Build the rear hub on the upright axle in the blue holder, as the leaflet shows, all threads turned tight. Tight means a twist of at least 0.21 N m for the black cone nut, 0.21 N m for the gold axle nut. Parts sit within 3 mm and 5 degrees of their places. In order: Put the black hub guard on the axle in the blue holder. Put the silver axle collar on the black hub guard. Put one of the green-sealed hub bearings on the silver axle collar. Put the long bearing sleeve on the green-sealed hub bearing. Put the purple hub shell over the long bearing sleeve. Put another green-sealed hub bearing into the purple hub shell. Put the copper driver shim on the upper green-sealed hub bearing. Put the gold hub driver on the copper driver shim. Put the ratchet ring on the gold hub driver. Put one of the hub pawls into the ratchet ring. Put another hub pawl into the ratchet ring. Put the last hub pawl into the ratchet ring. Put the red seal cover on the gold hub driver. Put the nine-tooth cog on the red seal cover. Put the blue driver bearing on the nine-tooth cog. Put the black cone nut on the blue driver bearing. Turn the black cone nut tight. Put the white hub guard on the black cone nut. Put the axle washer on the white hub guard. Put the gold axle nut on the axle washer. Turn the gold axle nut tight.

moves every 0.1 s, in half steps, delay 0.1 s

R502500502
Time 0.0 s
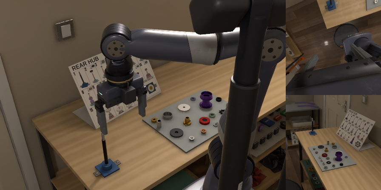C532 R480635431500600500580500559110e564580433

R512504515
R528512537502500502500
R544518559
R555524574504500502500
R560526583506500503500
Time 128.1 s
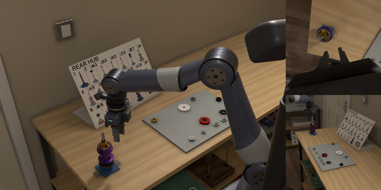C532 R477694492499600502537499593024e550610459

R595516552498516498500
R593518552498514500500
R593518552500514500500
R593518552500516498500
R593518554500516498500
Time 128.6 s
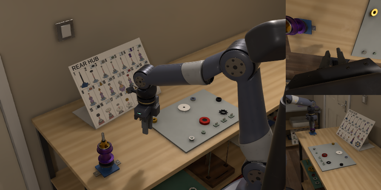C532 R500699504499600501549499587024e563605460

R593518554500514500500
R591518552500514500500
R593518552500516498500
R593518552500516498500
R591518552502514500500
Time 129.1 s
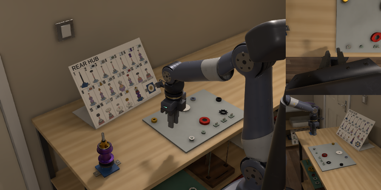C532 R527705520499600500562500579024e571604462

R593518554502514500500
R593518554500516498500
R591518554500516498500
R591520554500514498500
R591520554500514498500
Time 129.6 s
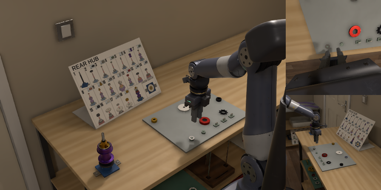C532 R550710533499600500571500570024e576605468

R589520553500516498500
R589522551500516500500
R574528542500512500500
R545536527502506498500
R521532514
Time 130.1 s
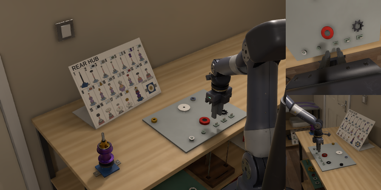C532 R570717544499600500579500561024e580608478

R508514505500502498500
hold
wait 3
R500500500
R498500500
hold
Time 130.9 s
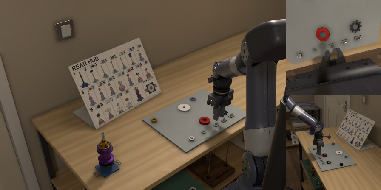C532 R571719545500600500579500561024e580608480

R498500498
hold
hold
R502516500
R502532500
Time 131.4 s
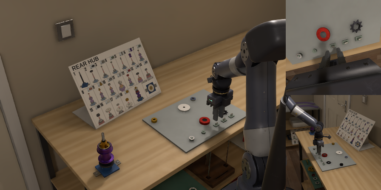C532 R571720545500600500579500561024e580609481

R500534498
R500526498
R500518498
R500512500
hold
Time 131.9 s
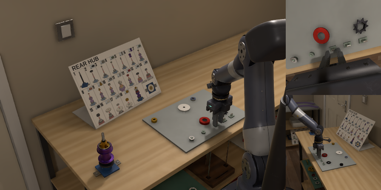C532 R571727545500600500579500561024e579611485

hold
R502500500500500500476
hold
hold
R500498498
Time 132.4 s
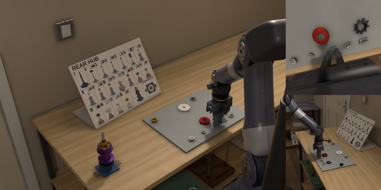C532 R571728545500600500579500561012e579611485

hold
hold
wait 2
R500476500
R494456497
R466456480
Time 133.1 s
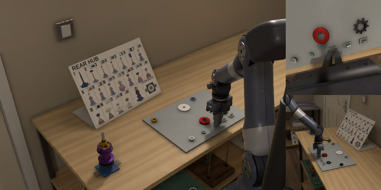C532 R570724545500600500579500561011e579609482

R434468461500498500500
R415478451
R407488448500498502500
R405494446500498502500
R405494446500498502500
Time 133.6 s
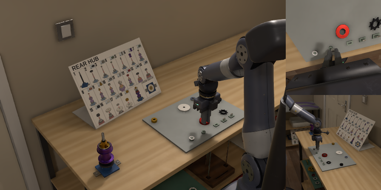C532 R550718534501600501579499562011e573606472

R405488448
R407484448498498502500
R407478448
R407472448500498502500
R409466448500498500500
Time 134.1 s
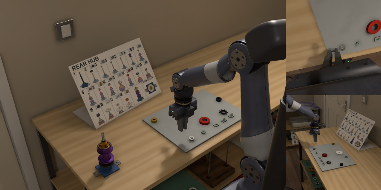C532 R525713520500600500578499563011e567605466

R411460451498498500500
R412456453498498502500
R414452453
R416448453500498502500
R418446455
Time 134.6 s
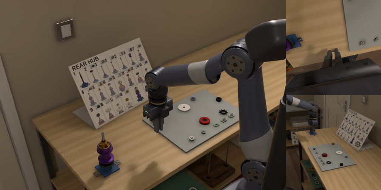C532 R500701506500600500577500564011e561606461

R418444455498498500500
R418444455498498500500
R418448453
R416452453500498502500
R414460453
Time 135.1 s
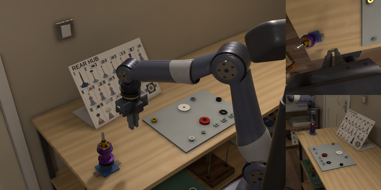C532 R477687494501600500575500566011e550609460

R416472453
R430488461500498500500
R451502471
R477506486
hold
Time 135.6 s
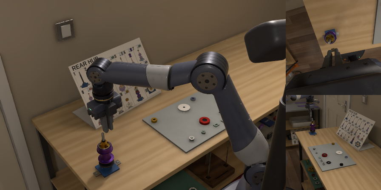C532 R458683483501600500575499567011e538615459

hold
R502498500
R502502500
R502522502
R502542504
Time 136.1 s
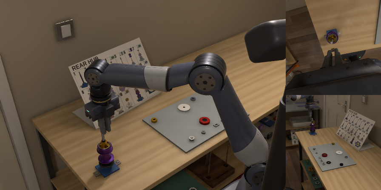C532 R458685484500600500575500567011e538615459

R502556504502500498500
R502562502505500494500
R500550502511500487500
R500534504516500484500
R500518502
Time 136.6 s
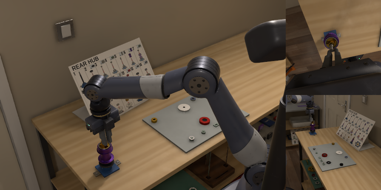C532 R458698484508600506574490566011e531620459

R502510500
R502504498
hold
R502500498495500506500
R502502500491500511500
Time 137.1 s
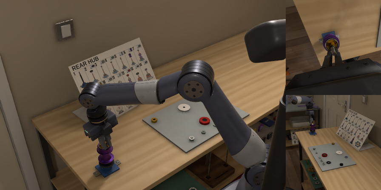C532 R458701484509599507574489566011e531620459

R504502502488500515500
R504500502489500513500
R502498500493500507500
hold
R502498500
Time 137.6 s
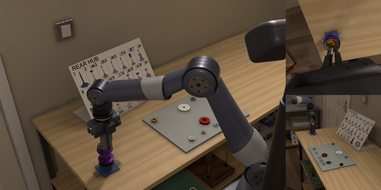C532 R458701485500600500575500567011e534618460

hold
hold
hold
R504498500
R506498501
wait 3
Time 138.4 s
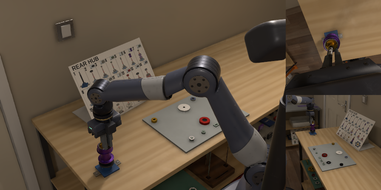C532 R458701485500600500575500567011e535618460

R502502500500502500500
R502504500500504500500
hold
hold
hold
R502498498500500500510
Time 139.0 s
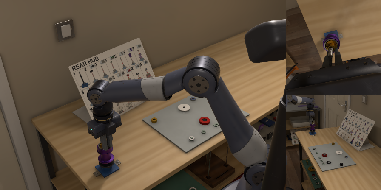C532 R458702485500600500576500565011e534618460

R502498498500500500508
R502498500
hold
R506488497
R515468488
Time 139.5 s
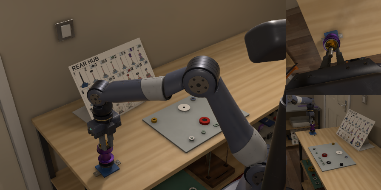C532 R458702484501600500576500565019e535618460

R533454477500500502505
R557452472
R576468488
R586490521
R590508547498502498500
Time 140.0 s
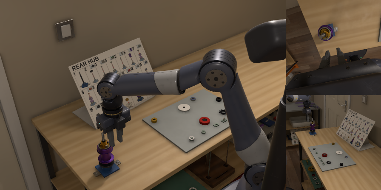C532 R474693482499600500576500565024e550609456

R587514555
R585516557500502500500
R587516557
R587514555
R585514555
